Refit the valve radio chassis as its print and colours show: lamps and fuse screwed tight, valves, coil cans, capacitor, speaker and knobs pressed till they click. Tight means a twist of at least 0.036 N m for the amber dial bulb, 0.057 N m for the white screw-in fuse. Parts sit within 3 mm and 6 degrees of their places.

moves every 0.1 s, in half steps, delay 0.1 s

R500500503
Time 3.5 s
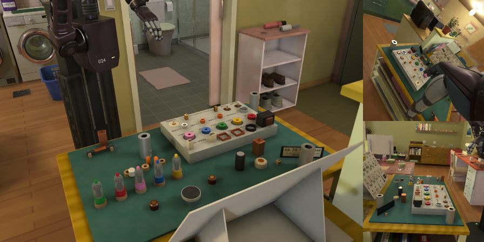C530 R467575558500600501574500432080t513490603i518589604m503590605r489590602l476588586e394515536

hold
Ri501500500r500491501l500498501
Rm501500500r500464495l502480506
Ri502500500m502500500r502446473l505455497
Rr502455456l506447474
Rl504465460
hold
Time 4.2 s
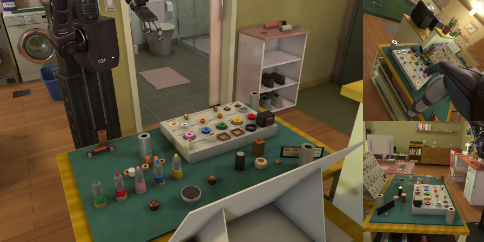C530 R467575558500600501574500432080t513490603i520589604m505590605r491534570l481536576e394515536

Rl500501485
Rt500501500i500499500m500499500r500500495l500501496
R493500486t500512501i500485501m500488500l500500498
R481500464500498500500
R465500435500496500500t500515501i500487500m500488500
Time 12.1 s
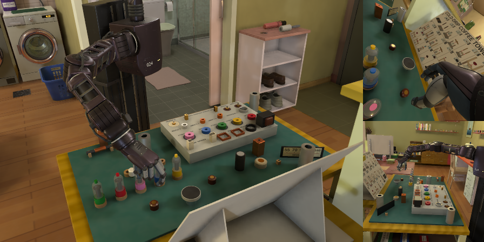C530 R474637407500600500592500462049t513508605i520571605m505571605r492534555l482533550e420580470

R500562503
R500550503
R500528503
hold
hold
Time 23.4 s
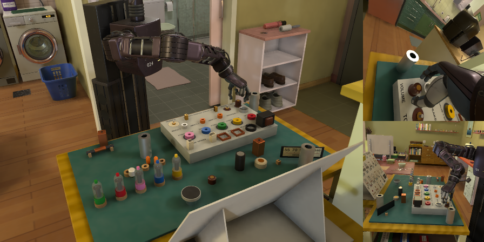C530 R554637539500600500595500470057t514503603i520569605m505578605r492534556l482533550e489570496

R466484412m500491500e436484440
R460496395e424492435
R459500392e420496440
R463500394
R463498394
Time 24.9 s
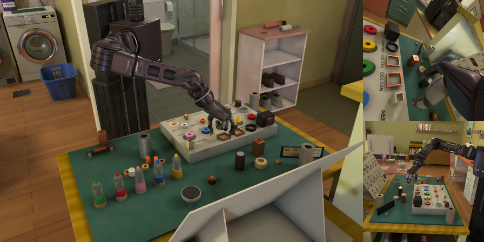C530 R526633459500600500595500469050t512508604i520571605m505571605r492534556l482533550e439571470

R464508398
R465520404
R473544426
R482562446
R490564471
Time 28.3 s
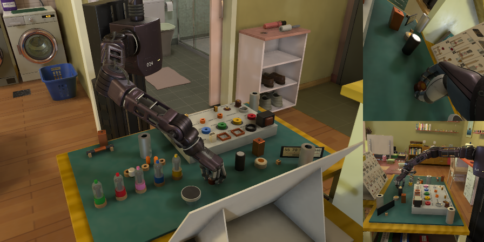C530 R518656432500600500595500470021t513523604i520556605m505556605r492534555l482533550e443588470

R500472503t503528488i498486495m500485494l501500498
R501446506t502525490l501500498
R503422518t502523491i499488497r500500498l501501498
R505414532t502521492i499489497m499487495r500500498l500500498e478446498
R511420553t501518494i499492498m499490497r500500498l500500498
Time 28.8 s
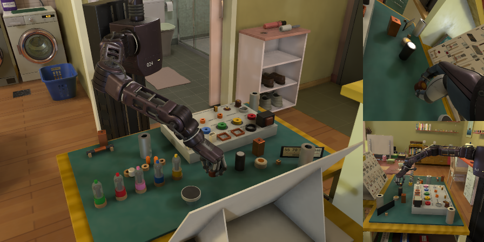C530 R519645434500600500595500470017t513525604i520554605m506555605r492534552l483533547e439580470

R516432572t501513496i499495498m499493497r500500498l500500498
R520454592t500509498i499497499m499494498r500500498
R524474603t500506498i499498499m499495498r500500498l500501498
R525490608t500505499m499496499r500501498e512476505
R527496610t500506498e521474506
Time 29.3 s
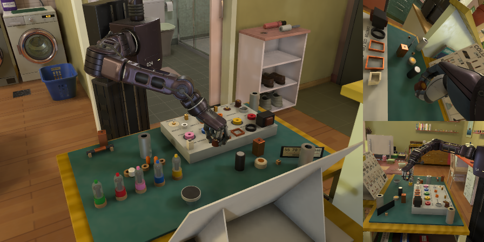C530 R523632455500600499595500470018t513524604i520555605m505556605r492534549l482534544e438570470

R525498611t500511497i499495499m500494498l500501500
R527498612t501516495i499493498m500491496r499501500l500501500
R525498611t501517494i499492498
R527500610r500501499
R525500611m500491497r500501499e560492515
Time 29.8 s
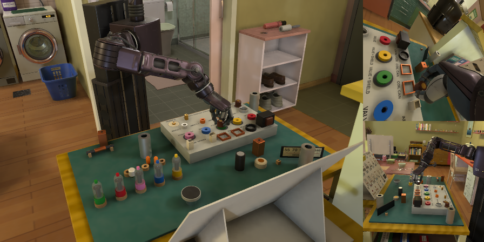C530 R530632483500600499595500470017t513525604i520555605m505555605r491535548l482535543e448567472

R525500611e566490520
R525498611t501516495e572494526
R527500612e576494531
R527500612
R525500608t500515495
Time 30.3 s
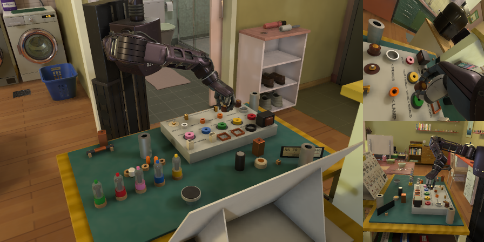C530 R537632511500600500595500470017t513525604i520555605m505555605r492536547l482535543e467565480

R525506608t500514496i499493498
R523514599i499494498m500491497e575508551
R515528567t500513496m500492497e553518536
R506538536l500500499e533526522
R503528513i500495499
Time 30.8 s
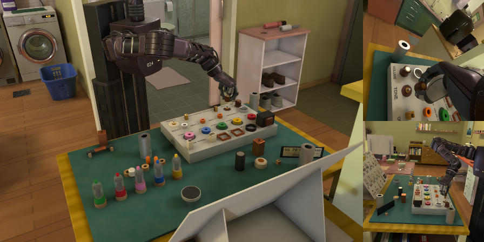C530 R542636534500600500595500469017t513524604i520554605m505555605r492536547l482535543e483569490

R500510503
hold
hold
hold
Rt501512497
R499500502
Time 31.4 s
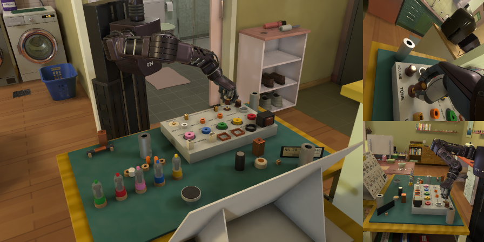C530 R542639534500600500595500470017t513524604i520554605m505555605r492536547l482535542e483570490

Ri499496499m500493498
Rt500512497
Rt500511497m500494498
Rt500510497
R500502503t500508498i499497499
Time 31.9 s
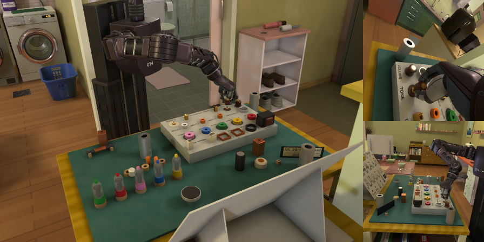C530 R542639534500600500595500470018t513524604i520555605m505555606r492536547l482535542e483570490

R500508503500500497500m499494498
R499512504501500496500
R497512503501500496500t500509498
R499510502t500510497
R499508502i500496499
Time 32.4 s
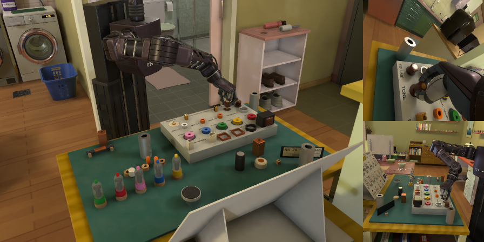C530 R542642534503600500595498470018t513524604i520555605m505555605r492536547l482535542e483572489

R500510503
R500508503t500512497m500493497
Ri499495499
hold
Ri499496499
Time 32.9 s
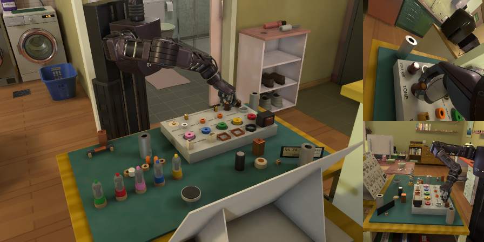C530 R542643535502600500595498470018t513524604i520554605m504555605r492536547l482535542e483573489

Rt500509498i500497499m500495498
R500502503t500503499i500499499m500498499
R500504503t500499500i500501500m500501500
Rt500497500i500503500m500503500
R499500502t500496500i500504500m500504500
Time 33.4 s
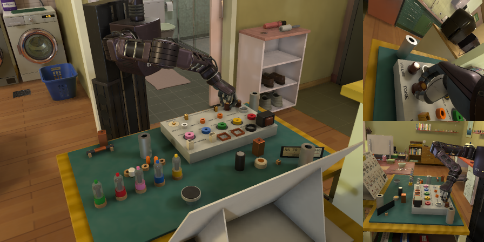C530 R542644535503600500595498470021t513522604i520556605m504556605r492536547l482535542e483574490

R499488502499500502500t500497500
R499476502r500500501l500500501
R500472503499500504500m500501500r500500503l500499503
R500476503i500501501r500499503l501498505
R500484503m501501500r500498505l500499503
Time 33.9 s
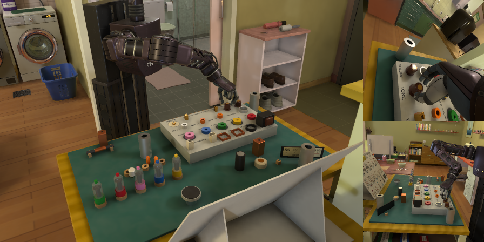C530 R542639535500600500595500470027t513519604i520559605m505560605r492536549l482534545e483570490

Rr500499503l501498503
Rr500501503l501499502
Rr500500503l501499502
Rt500506500i500494500m500494500r500499503l500500502
Rt500511500m500488500
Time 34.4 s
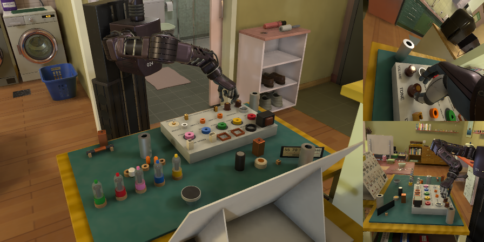C530 R542638535500600500595500470026t513520604i520559606m505559605r492534554l482532549e483570490

Ri500493500m500489500
R502502501t500504500i500493500m500495500
Ri500498500
R499502502t501508497i499494498m500495498r500500499
Rt500502500i500498500m500499500r500500501e502492504
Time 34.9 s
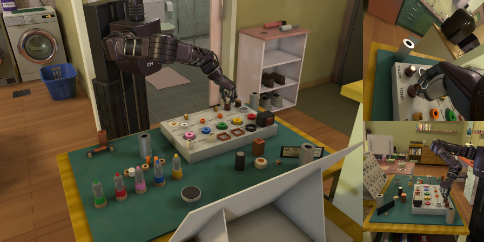C530 R542638534500600500595500470008t513529604i520550605m506549605r492534555l482532550e483570490

Rt500507498i499494499m499496499r500500499
R500502503t501512495i499492497m499494497r500500498l501501498
R500510503t499498501i500501500m500501500r500501500l500500501
R500520503r500500501
R500524503
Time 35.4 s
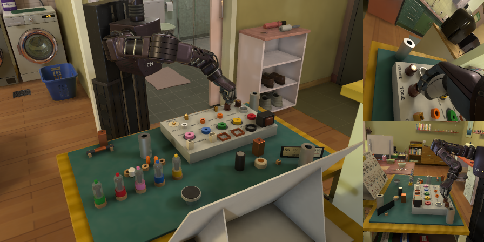C530 R542639534501600500595499470000t513536602i519544604m505546604r492534555l482533550e483570490

R499532502t500493503i501505502m500503502
R499534502t500492503i501506502m500503502
Rt500490503
Rt500489503i502507502m500504502
R500532500t500487504i502507503m501504503
R500530500t500479503i502515503m501512503
R500516500t501464501i502529501m500527502
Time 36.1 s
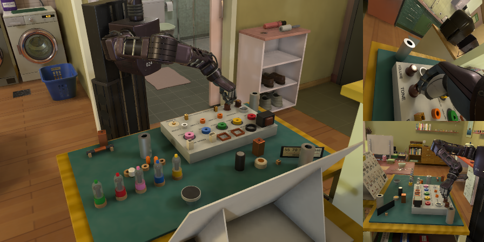C530 R542640535502600500595498470000t513536603i519545604m505546604r492534556l482532550e483571490

R500502497t501456499i502535500m500534500
R506494479500506503500t501459498i500530498m500529499
R511480458500514500500t499494499i499505499m500505499
R519486430500526500500t500509501i499494500m500494500
R526494408500532500500t500514502i500491501m500491501e480498484
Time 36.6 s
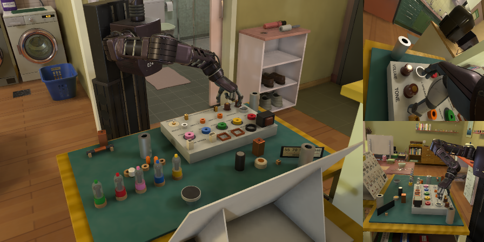C530 R544638528500600500593500463067t513497603i520577604m505577605r492534556l482532550e480570488

R531500393500536500500e483500486
R532498392498536499500t499504500e486502489
R532498392498536499500m500499500e492504494
R531498393497536500500
R532498392497538500500
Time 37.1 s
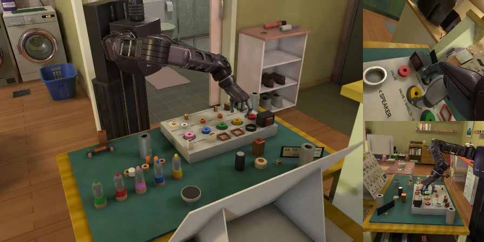C530 R552638501500600500577500436048t513509604i520570605m505570605r492534556l482532550e477571485

R531500393498538499500
R530500398498536499500
R528500399498534499500
R524506424500526500500
R517512451500518500500
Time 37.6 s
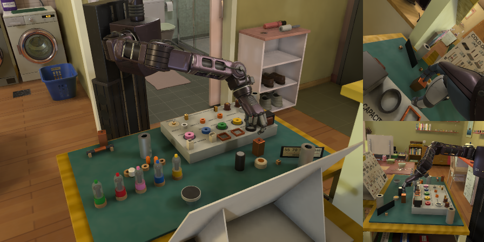C530 R560638473500600500553500415048t513509604i520570605m505570605r492534556l482532550e482577488

R508508478
hold
hold
R499498504498500499500
hold
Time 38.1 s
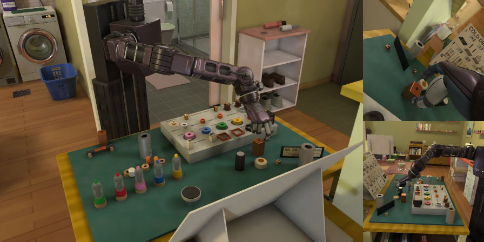C530 R561640468500600500548500412048t513509604i520570605m505570605r492534556l482532550e483579489

hold
R500516500500498500500t500504500i500496500m500496500
R500530500t501512499i499494500m500494499r500500499l501501499e505514504
R500538500t500504500i500496500m500496500r500501500l501500500e506518505
R500532503t501515498i499492500m500493499r500500499l500500499e506516505
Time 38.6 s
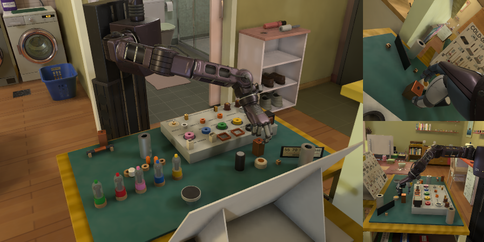C530 R561644468500600500549500413038t513515604i520566605m505566605r492534555l482533550e484581490

R500520503t499497500i500501500m500501500r500500501l500500501
Ri500501500m500501500l500501500
Rt499492501l501500500
R497498503
hold
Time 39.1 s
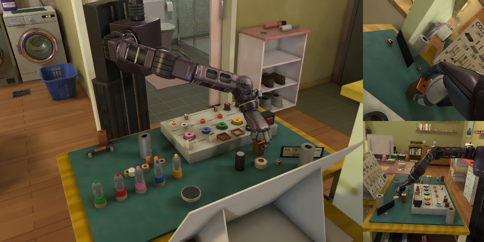C530 R561648468500600500549500413038t512514604i520565605m505565605r492534556l482533550e484582490

hold
Rt501506500i500495500m500495500
hold
hold
Rt500505500i500496500m500496500
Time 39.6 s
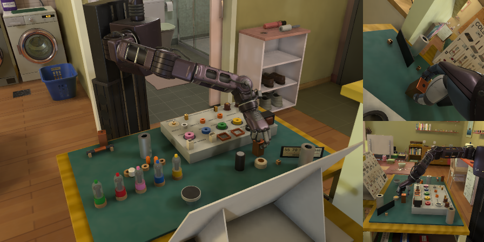C530 R561648468500600500549500413030t513518605i520561605m505561605r492534556l483533550e484582490

Rt500504499i500498500m500498500r500500499
Rt501520494i499491498m500491497r500500498l500500499
Rt504535485i498483495m499484493r500500497l500500498
Rt504537482i498480493m499481491
R500494503t504534485m499481493r500500497l500500498
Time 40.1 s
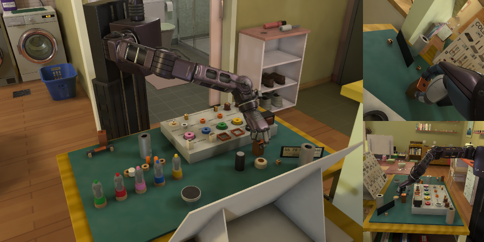C530 R561648468500600500549500413023t513522604i520559605m505559605r492534553l482533548e484582490

R500476503t503530487i498482494m499483493l501500498
R499456504t503526490i498485496m499486495r500500498
R494434508t502521493i499489497m500490496r500500498l500500498
R485426516t501515496i499492499m501492498r500500498l500500498
R468436536500502500500t500511498i500494499m500494499r500500498e473448483
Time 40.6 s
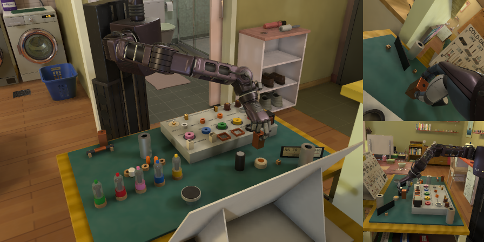C530 R560636469500600500549500413024t513521604i520559605m505559605r492533550l482533546e482575488

R453456554t500508498i499496499m500496499r500500498l500501498e467452481
R443478567499504502500t500506499i500497499m500497499r500501498e467460483
R443492567499506502500t500505499i500498499r499501499e475458493
R454508553t500506499i500497500r499502500l500501500e486468499
R472516534502502501500t501511497i499495499m499494498
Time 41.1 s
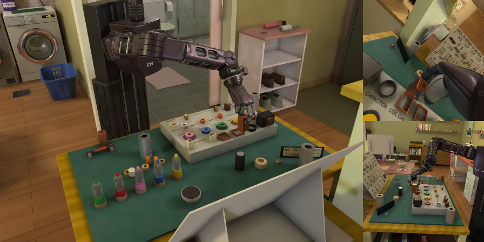C530 R547631484500600499546499411026t513520605i520559605m506559605r492534548l482534544e475564485

R486514517t501516496i499492499m499492498r500501500l500501500
Rm499492497r500501499
Rt501516496i499491498m500491497l500500499
Rt501515496i499492498m500492497l500500499
Rt501514497i499493498m500493498r500501499
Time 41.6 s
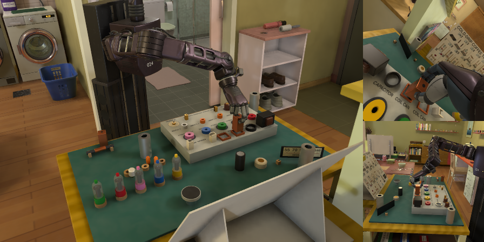C530 R546632485500600500546500411025t513520604i520558605m505558605r491536548l482535543e474565485

Rt501513497i500494498m500494498
R500502503500502497500t501511497
R500508503501504496500i500495499
R499510502501502496500
R499508502t501515497i499494499m499493498
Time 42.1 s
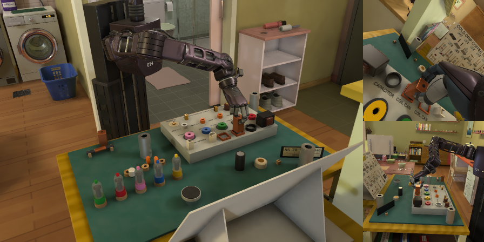C530 R546634485502600501544500410025t513520604i520558605m506558605r492537547l482535543e474566484

R499506502498500499500t501517496i499492498m499492498
R500508503
R500508503t501516496
Rt501513497i499493499m500493498
Rt501511498i499494499m500494498
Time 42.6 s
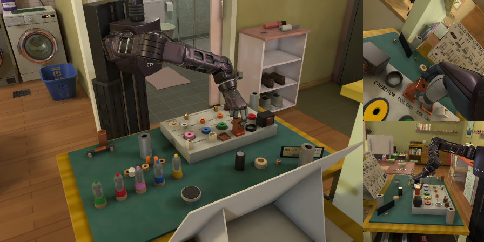C530 R546636485503600500544499410025t513520604i520558605m505558605r492537547l482535543e475567484

Rt501510498i499495499m500495498
Rt501509498i500496499
Rt502520494i499491497m500491496r500499501l500500501
R499500502t504535485i498483494m499484493
R499504502t506545474i497476490m499478489
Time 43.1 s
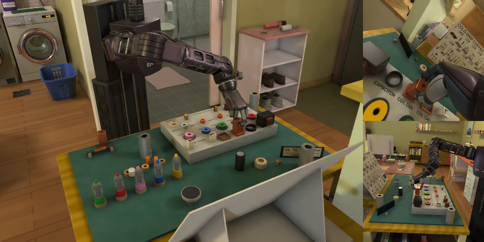C530 R546636485503600500544499410024t513520604i520557605m505558605r492536548l481535543e475567484

R500510503m499478489
R500516503t506544474i498476490m500477489r500501499l501500499
R499522502
R499528502t506543475
R502532501t505542477i494478491m500479490
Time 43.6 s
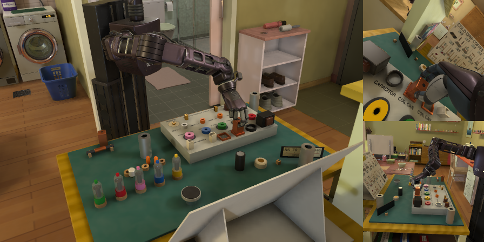C530 R546637485504600500544498410023t514521604i524557605m504557604r492536547l482535543e475568484

R502534501t504540480i494480493m500481492
Rt504538481i495481493m502482492
Rt506539481m504482493
Rt506539480i497480493m502481492
hold
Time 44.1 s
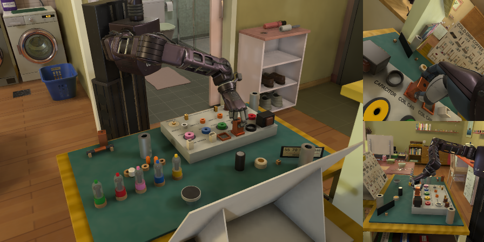C530 R546637485504600499544498410023t513521604i521557605m505557604r492536547l482535543e475569484

R499524502
R499510502
R502502501
R500496503
R499494502
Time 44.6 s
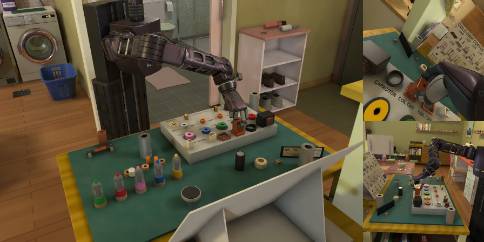C530 R546637485503600500544499410023t513521604i520557605m504557604r492536547l482535543e475568484

hold
Rt504538481i497481493m500482492
hold
Rt504537483
R500496503t502520494i499490498m500491497
R500498503t500501500i501500500m499500500
R500500503t500498500i500502500m500502500
Rt500497500i500504500m500504500
R499488502t500490499i499511500m500511500r500500501l500500501
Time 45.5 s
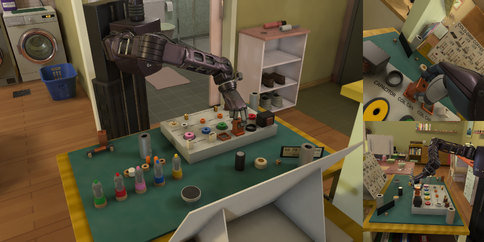C530 R546637485503600500544499410028t513518605i521559605m504559605r492536547l482535543e475568484

R498464499t500483499i500517500m500518500r500498505l501498502e492474501
R497450479500498500500t500487500i500512500m500512501r500499503l500498504
R492450452499496502500t500494500i500506500r500498505l500499503
R490464424500494503500r500499504l500500502
R488482407500492503500l500501503
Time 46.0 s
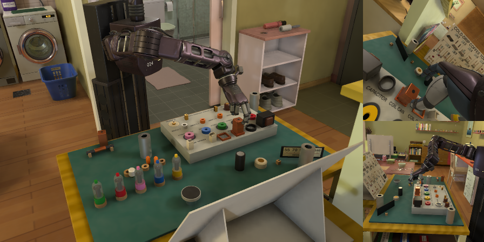C530 R545627478502600500546499411057t513504604i520574605m505574606r492534552l482533546e469563482

R487498399499492502500m501500500e465512479
R487508402499492502500r500500502l500500502e474514484
R489520413499492502500r500500501
R490542433499494502500
R493556458499496502500l500500501
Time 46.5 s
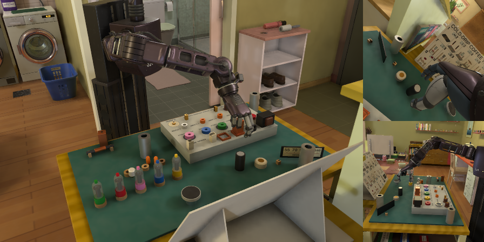C530 R542629454500600500552500415056t513505604i520574605m506574606r492534555l482533549e464569477

R498552480
R499536494
R499516502498500499500
Rl501499500
hold
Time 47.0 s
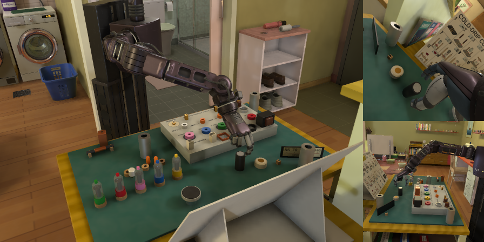C530 R541639449500600500553500415056t513505604i520574605m506574606r492534555l482533550e464574477

R500498503
hold
hold
R500498503
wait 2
R503516500t500506501i500496500m500495500
R504532495
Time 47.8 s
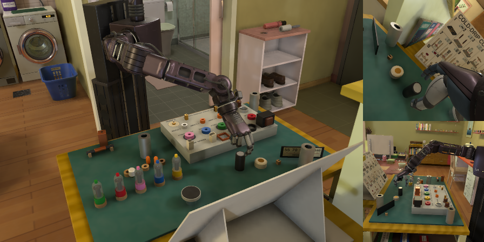C530 R542640449500600500553500415055t513505604i520573605m506573606r492534555l483532550e465575477

R503538497t500506500i500496500m500495500
R500534500i500495500m500496500
R500520503t500499500i500499500m500499500
R500506503t500509499i499494500m500494499r500500499l500500499
Rt499500500i500499500m500499500r499500500l500501500
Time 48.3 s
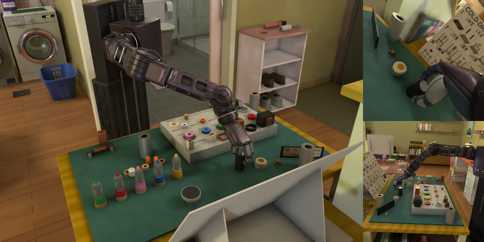C530 R542647448500600500553500415043t513511605i520568606m506567606r492534555l483532550e466579478

Rt500510499i499495500m500495499r500500499l500500499
Rt500503500i500495500m500495500r500500501l500500501
Rt500504500
Rt500503500i500494499m500495500
Rt500503500i500495500m500496500
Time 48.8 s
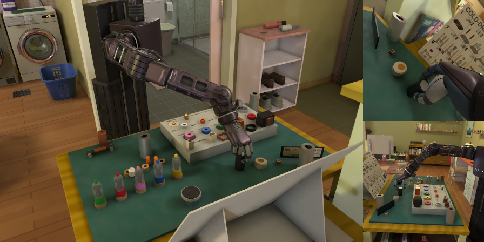C530 R542647448500600500553500415029t513518604i520560605m506560605r492534556l482533550e466579478

Rt500507499i500496499m500496499r500500499
Rt502525492i499488497m499489496r500500498l500500498
R500494503t504539481i498481493m499482491r500500497
R500474503t504536483i498482494m499483492l501500498e497482500
R500450503t504533486m499482493r500500498l501500498e490468500
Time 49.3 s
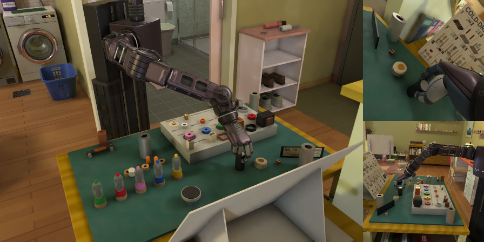C530 R542646448500600500553500415023t513522604i520558605m505559605r492534553l482533548e466578478

R499428504t503528489i497484495m500484494r500500498e486460499
R501416508t502523492i498487497m500487496r500500498l500500498e487458500
R506410518t501517495i499491498m501491497r500500498l500500498e492456504
R510414532t500512497i499493498m500493498r500500498e498454509
R518422551t500508498i499495498m500495498r500500498l500501498e507456514
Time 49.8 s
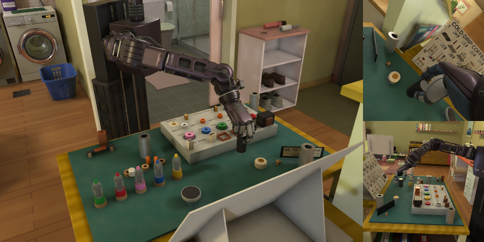C530 R543626451500600500553500415024t513521604i520558605m505559605r492533551l482533546e464567478

R524436566t500506499i499496499m500496499r500500498e516462518
R532456581t500505499i499497500m500497499r500501498e528472523
R535472590t501510498i499496500m500495499l500501499e537476528
R537488597t501516496i499493499m500493498e541482531
R535496599t501517496i499492498m500492498r499501499e545488534
